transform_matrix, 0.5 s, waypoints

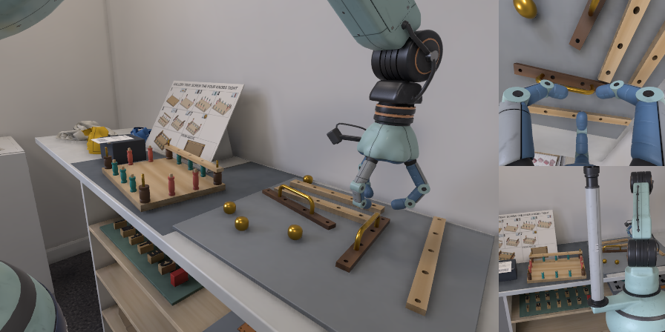R 537 -198 72, 0 2 -100, 98 -21 -1, 46, tips 0 -31 132, 27 16 133, -27 16 133. Base. Camera 33 -362 284, 69 66 -30, 70 -71 3
matrix: 0.209 0.978 -0.003 0.537 0.978 -0.209 0.019 -0.198 0.018 -0.006 -1.000 0.072; gripper: 0.046; thumb: 0.000 -0.031 0.132; index: 0.027 0.016 0.133; middle: -0.027 0.016 0.133
base: 0.000 0.000 0.000

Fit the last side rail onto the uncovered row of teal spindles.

matrix: 0.387 0.922 0.000 0.547 0.922 -0.387 0.001 -0.285 0.001 0.000 -1.000 0.054; index: 0.027 0.015 0.132; middle: -0.027 0.016 0.132
